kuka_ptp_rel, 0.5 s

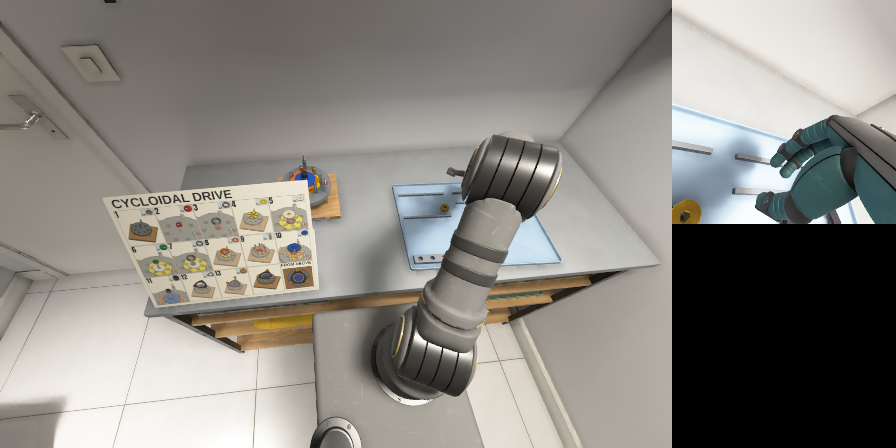R joints 25 34 -13 100 24 11 -17, 494 -297 77, 0 1 -100, 79 -62 -1, 24, tips 13 21 105, 20 58 105, 5 58 105. Torso joints 531. Base. Head -6 57. Camera 10 151 690, 55 -6 -83, -10 -99 0

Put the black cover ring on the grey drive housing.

PTP_REL {A1 -1.54, A2 15.60, A3 -14.96, A4 -17.90, A5 2.46, A6 8.40, A7 17.47}
GRIP(24.5)
